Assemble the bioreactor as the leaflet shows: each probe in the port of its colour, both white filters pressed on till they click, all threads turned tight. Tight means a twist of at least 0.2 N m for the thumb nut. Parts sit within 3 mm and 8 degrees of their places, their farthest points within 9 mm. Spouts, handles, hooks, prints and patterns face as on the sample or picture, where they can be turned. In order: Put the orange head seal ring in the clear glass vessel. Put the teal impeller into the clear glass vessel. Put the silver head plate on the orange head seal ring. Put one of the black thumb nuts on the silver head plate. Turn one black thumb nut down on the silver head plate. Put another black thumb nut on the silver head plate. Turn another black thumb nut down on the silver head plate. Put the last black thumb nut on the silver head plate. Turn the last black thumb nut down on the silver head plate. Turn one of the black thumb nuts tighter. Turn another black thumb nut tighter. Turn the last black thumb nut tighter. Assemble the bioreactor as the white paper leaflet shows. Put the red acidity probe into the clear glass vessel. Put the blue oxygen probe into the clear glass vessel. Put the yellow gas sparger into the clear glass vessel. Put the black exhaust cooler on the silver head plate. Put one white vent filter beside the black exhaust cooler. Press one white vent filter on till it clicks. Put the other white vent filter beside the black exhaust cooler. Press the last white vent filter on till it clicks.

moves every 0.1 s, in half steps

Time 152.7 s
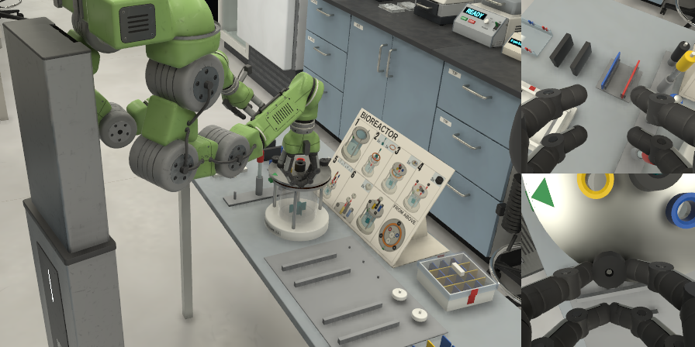C529 R526710619500600499599501517019t517484646i518519646m482505642r482496642e477659561 L495695693543575550576500435032t518524647i518476647m482475647r482524647e407675624

R496498501501552498500
R496498501500548500500
R496498501500542500500e498502499 Le500498500
R497498501501536498500
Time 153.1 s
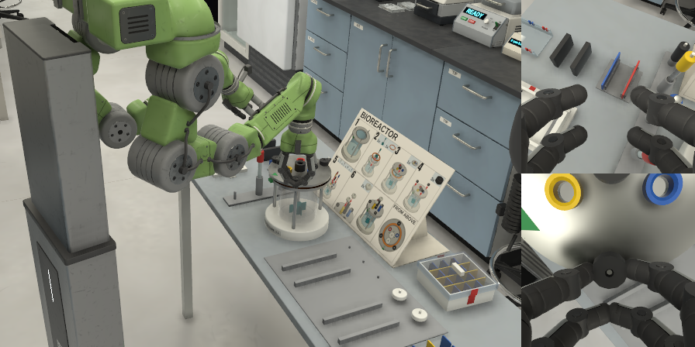C529 R524710619499600499599501484019t516484646i518519646m482505642r482496642e477659561 L495695693543575550576500435032t518524647i518476647m482475647r482524647e407675624

R500498500501522498500
hold
R503498499500504500500t505540473i499447459r500538467
hold
Ri499447459
